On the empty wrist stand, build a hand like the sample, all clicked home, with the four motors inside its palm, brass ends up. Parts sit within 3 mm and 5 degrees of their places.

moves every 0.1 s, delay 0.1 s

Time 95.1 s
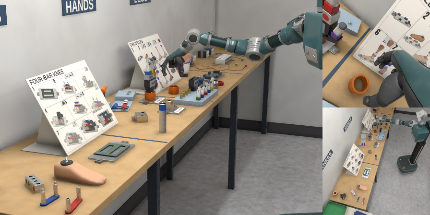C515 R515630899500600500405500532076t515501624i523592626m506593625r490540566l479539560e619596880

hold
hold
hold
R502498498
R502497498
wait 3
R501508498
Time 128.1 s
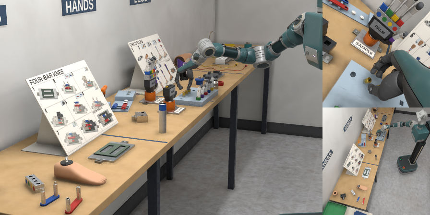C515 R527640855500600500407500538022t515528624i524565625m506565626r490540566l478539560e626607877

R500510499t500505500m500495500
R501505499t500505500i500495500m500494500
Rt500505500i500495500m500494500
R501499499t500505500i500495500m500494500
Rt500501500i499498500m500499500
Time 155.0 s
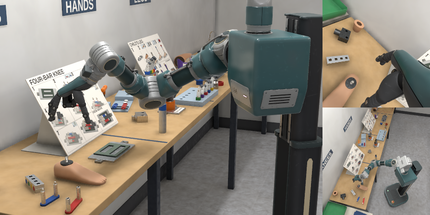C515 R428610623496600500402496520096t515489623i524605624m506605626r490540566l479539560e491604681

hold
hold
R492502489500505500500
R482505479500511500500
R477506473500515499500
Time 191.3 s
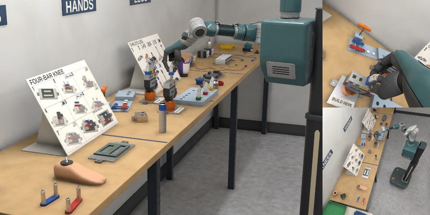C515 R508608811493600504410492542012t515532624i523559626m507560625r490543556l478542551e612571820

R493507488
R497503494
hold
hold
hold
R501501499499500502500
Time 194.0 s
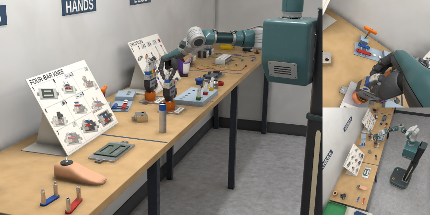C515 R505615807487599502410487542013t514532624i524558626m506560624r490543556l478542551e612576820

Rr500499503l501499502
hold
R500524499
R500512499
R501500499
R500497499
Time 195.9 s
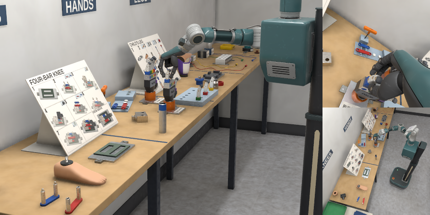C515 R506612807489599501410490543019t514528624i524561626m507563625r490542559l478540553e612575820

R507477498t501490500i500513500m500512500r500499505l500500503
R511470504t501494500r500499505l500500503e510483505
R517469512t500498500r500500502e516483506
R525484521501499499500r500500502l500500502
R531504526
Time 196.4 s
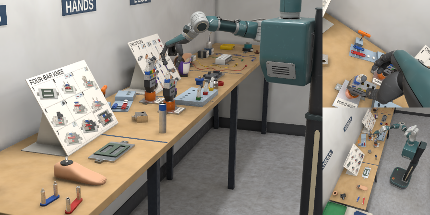C515 R513599811490599502410490542042t515518625i524575626m507576625r490540565l478540557e619568822

R534518528500499499500
R533523527501499499500l501499502
R531526525501498499500
R530527524l501499501
R530526524501499499500
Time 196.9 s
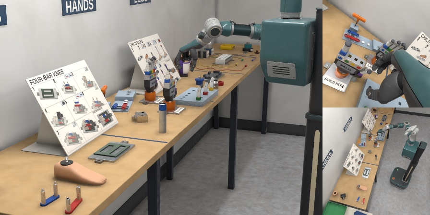C515 R531611826491600502409491540042t515518625i524575626m507576625r490540566l479539560e640571823

R529525523e529499497
R526523521e524496497
R522520518e519498497
R518516514500499499500e515500497
R514512510
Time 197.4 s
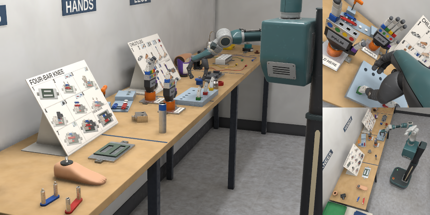C515 R543622837492600503408492539042t515518625i524575626m507576625r490540566l479539559e650570822

R507506505500500500500
hold
R500499499
hold
hold
R500513498
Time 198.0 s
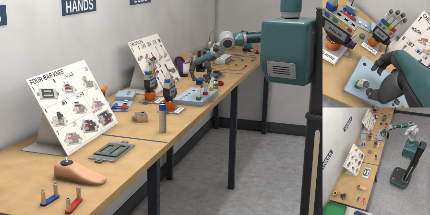C515 R545624839492600503408492539042t515518625i524575626m507576625r490540566l479539559e653570821

R500527498t500503500i499496500m500497500
R499535498t500509500i499490500m500491500
R497534499t500512500i500487500m500488500
R496528499t500512500i500486500m500487500
R496520499t500511500i500493500m500489500
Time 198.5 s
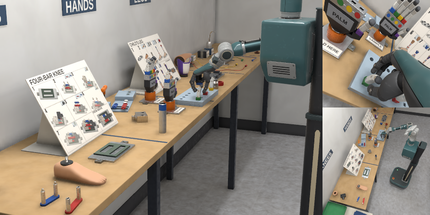C515 R544640840493600503408492539019t515529625i524563626m507564626r490540566l479539559e650576821

R498510499501500500500t500504500i500494500m500494500
Rt500501499i500497499m500499499
R501501499t501506497i499495498m499498498r500500499l500500499
Rt501511496i499494497m499496497r500500497l500500497
Rt501512497m499495498
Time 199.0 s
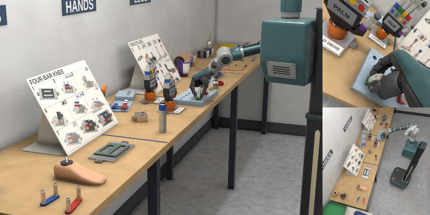C515 R544643840493600504408492539013t515532624i524559626m506560625r490540565l479539558e649577821

Ri499494498r500500497
R501498499t501511497r500500497l501501498
R500491499l501501498
R500482499i499493498r500500497l501501498
R498469497m500495498r500500497l500500498
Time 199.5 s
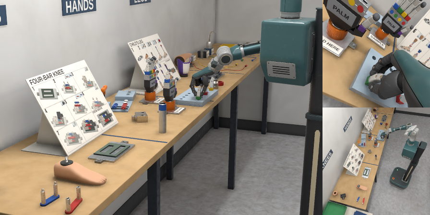C515 R544641840493600504408492539013t515532624i524560625m506560625r490540561l479540555e650577821

R495458495
R490453491r500501497l500500498
R484453488e488487504
R476457483e481492504
R470462479r499501499l500501499e472496504
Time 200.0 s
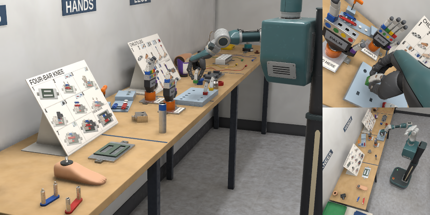C515 R537617835492600504408492539013t515532624i524559626m506560625r491541557l479540552e646570823

R466469476500499500500e465498503
R463474474e463497502
R462479473r500502499l500501499e461497500
R462484472501500501500e460497498
R466493475
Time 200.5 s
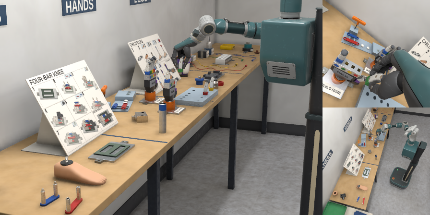C515 R517604822492600503408491538013t515532624i524559626m506560625r490543556l478542551e625569823

R472503479
R483510484
R493513487
R498512489
R498509491
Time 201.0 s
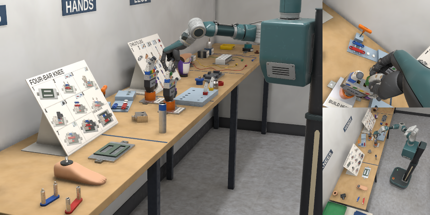C515 R509608815492600504408491538013t515532624i524559626m506560625r490543556l478542551e616571822

R498505494
hold
R501499499
hold
hold
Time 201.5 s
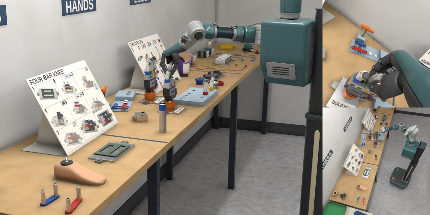C515 R508610813492600504408491538013t515532624i524559626m506560625r490543556l478542551e615572821

hold
R500499498
R499500496500501500500
R499500495
R499501494499502500500
R499501495
R499501497
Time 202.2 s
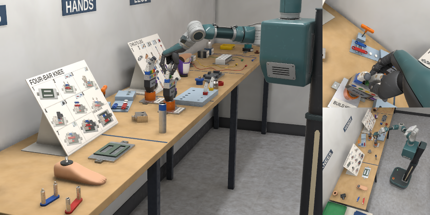C515 R508610812492600503409491540013t515532624i524559626m506560625r490543556l478542551e614572821

R500502498
R501503499
R501505499
R500505499
R500505498
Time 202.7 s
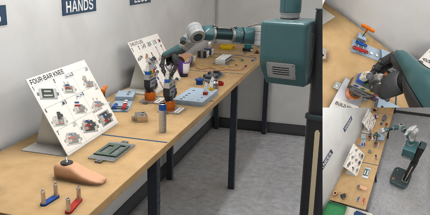C515 R507612812492600503409491540013t515532624i524559626m506560625r490543556l478542551e614573821

R500505498
R500504498
hold
hold
R501507499t503511497i498493498
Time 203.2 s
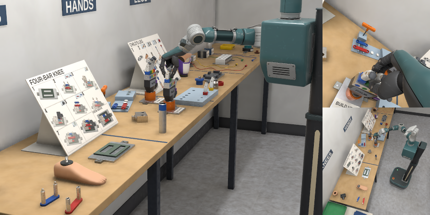C515 R507614811491600503409491540012t515532624i524559625m506560625r490543556l478542551e614574821

R501511499
R501515499
R501519498
R501523498t501511497
R501526499t501509497i499494498m500496499
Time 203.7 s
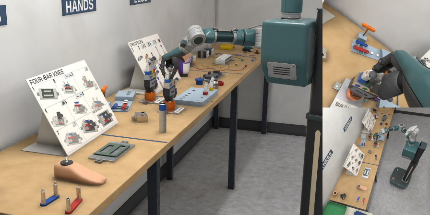C515 R507615812490599504409489540012t515532624i524559625m506560624r490543556l478542551e614575820

R501527499t501506499i499496499m500497500r500499501l500499501
hold
Rr500499503l501499502
hold
R501523499
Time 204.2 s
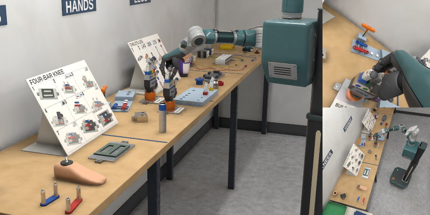C515 R507615812489599504409488540013t515531624i523559625m506560624r490542558l479541553e614576820

R501511499
R501499499e501494501
R501496499
R501495498
Rt501509498l500500501
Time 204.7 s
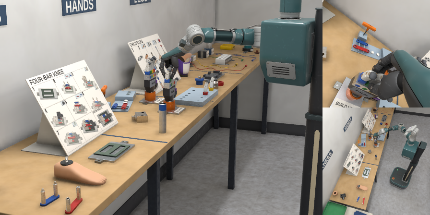C515 R507614812492600503409492540013t515530624i523558626m506559625r490542559l479541553e614574820

Rt501512497i499494498m500496498r500500499l500501500
Rt501513497i499493498m500495498
Rt501513496m500494497r500501498l500501498
Rt500509497i499494498m500495498l500500499
R501498498t500503499i500498499m500498499r499500500
R501499498t500499500i500501500m500501500r500499501l500500501
Rt500499500i500501500l500500501
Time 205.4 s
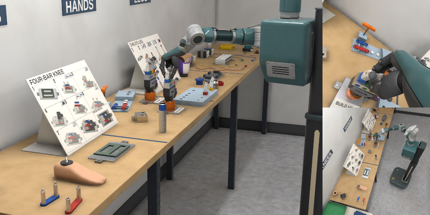C515 R507614812492600503409491540013t515531624i524559626m506560625r490543557l478542552e614574821

R501497498t500498500i499502500m500502500
R501493498t500497500i499502500m500502500
R502488498t500494500i500507499m500506499r500500501l500500501
R504482498t500490500i500512500m500510500r500500502l501498503
R506475498t500490500i500513500m500511500l500499503
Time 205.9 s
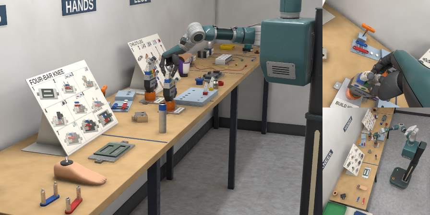C515 R508611811491600503409491540021t515528625i523563626m506564625r490542558l478542553e614573821

R506464501i500508500m500508500r500497504l501498504
R506454506t500497500r500498504
R512455515l501499503e511480504
R519463525r500500502e520483505
R527479535r500500502e527491505
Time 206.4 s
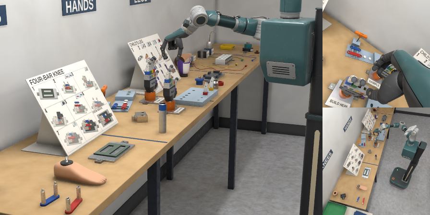C515 R511592814491600503409491540042t515518625i523575626m506575625r490540563l479539558e617565822

R530495540l500500501e532500504
R531507542501499500500e534503503
R530515540r500501501
R529520539
R529521539
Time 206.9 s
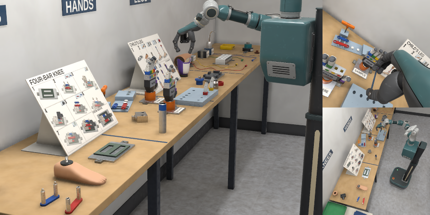C515 R529591838491600504408491539042t515518625i523575626m506575625r490540566l479539560e637564824

R529523538
R529523538
R529523538
R529522539500500499500
R529522539
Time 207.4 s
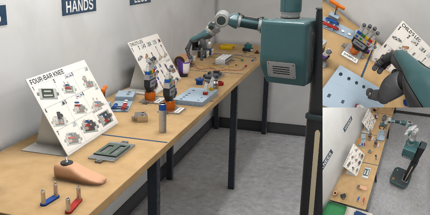C515 R543602857491600504408491539042t515518625i523575626m506575625r490540566l479539560e647567823

R528522538e509503498
R528523537e507503498
R528523536e503504499
R525522533
R521518528501499500500
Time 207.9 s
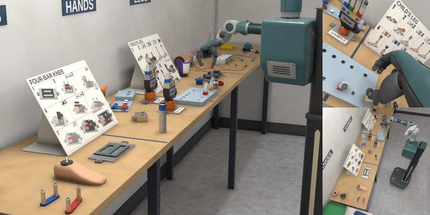C515 R558615878492600503408492539042t515518625i523575626m506575625r490540566l479539560e652569822

R516515521
R512513515
R507507507
hold
hold
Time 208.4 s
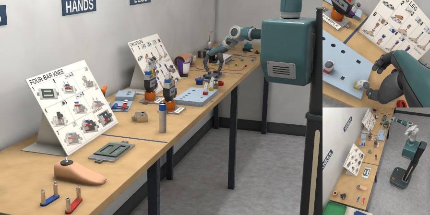C515 R566623889492600504408491538042t515518625i523575626m506575625r490540566l479539560e650572822

R500499498
hold
hold
R500509498500499500500
R500520498499497500500
R500528499499496500500
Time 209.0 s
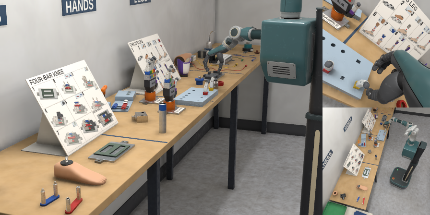C515 R566624889492600504408491538042t515518625i523575626m506575625r490540566l479539560e650572822

R500530499500496500500t500503500i500497500m500497500
R499529499500497500500t500509500i500491500m500492500
R497525499t500513500i500487500m500488500
R496519499t500512500i500487500m500488500
R497513499t500511500i500493500m500489500
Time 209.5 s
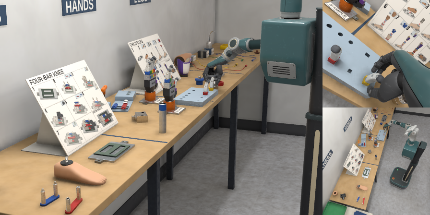C515 R565640890493600502406492532027t515525625i523567626m506568625r490540566l479539560e644579821

R499506499t500504500i500494500m500495500
Rt500501499i500497499m500499499
Rt501505498i500495498m500498498r500500499l500500499
Rt501510497i499494498m499496498r500500497l501500497
Rt501512496i499494498m499495498
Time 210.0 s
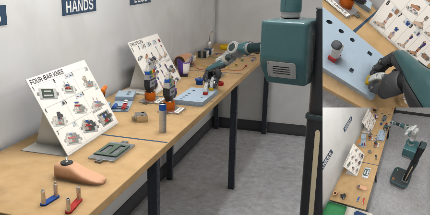C515 R564643890492600503406492532014t515532624i524560626m507561625r490540566l479539560e642581821

Rr500500497
R500498498t501511497i499493498m500494498r500500497l501500497
R500491498
R499482497r500500497e502490502
R494472490r499500497l500500498
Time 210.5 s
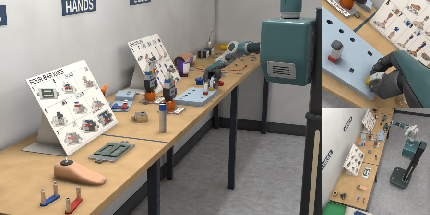C515 R564641890493600502406492532012t515533624i524559626m506561625r491540561l480539555e643579821

R487467480
R479468470500501500500
R474472465r500501498l500501498
R472476462500501500500
R471479461
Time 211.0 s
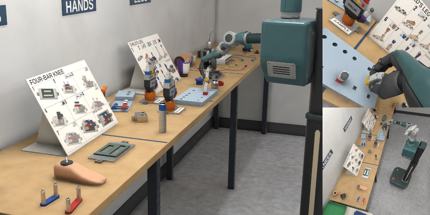C515 R556628879492600503406492533012t515533624i524559626m506560625r490540558l479539553e648573822

R471481460500501501500
R471481460r500502499l500501499
R470481459500501500500e488495502
R470482459500502500500e485496502
R471482460e482497502
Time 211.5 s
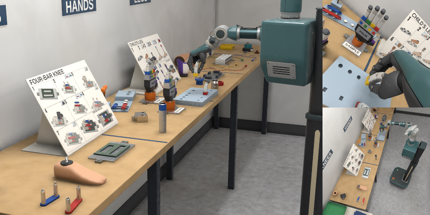C515 R540617859492600503407491535012t515533624i524559626m506560625r490542556l478541551e644571823

R471483460e478497502
R470483460500501501500
R470483460
R470484460500501500500
R471487460500501500500
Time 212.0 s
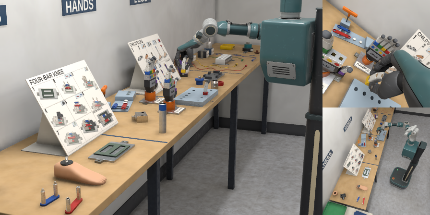C515 R522608836491600503408490537012t515533624i524559626m506560625r490542556l478541551e630569823

R474492463
R479498469
R486506478
R493512485500501500500
R497511489
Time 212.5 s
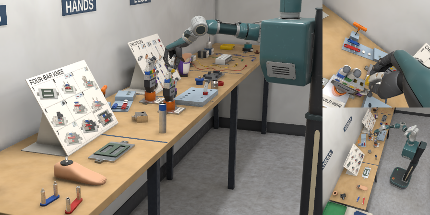C515 R511606821491600503408491538012t515533624i524559626m506560625r490542556l478541551e619570822

R498508491e497502499
R499504495t503511497i498493498l500501500e500499500
R500501497
hold
hold
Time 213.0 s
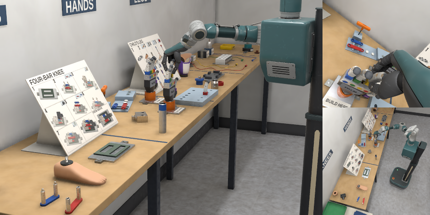C515 R510610818491600503408490539012t515532624i524559626m506560625r490543556l478542551e618571822

hold
R500500498500500501500
R500501496
R500501495499501501500
R499501495
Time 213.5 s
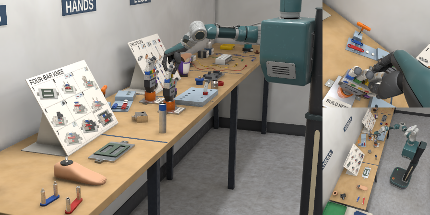C515 R510611818490599503408490539012t516532624i524559626m506560625r490543556l478542551e618572822

R499501497500501501500
R500501498
R501502499
R501504499t501511497
R500505498
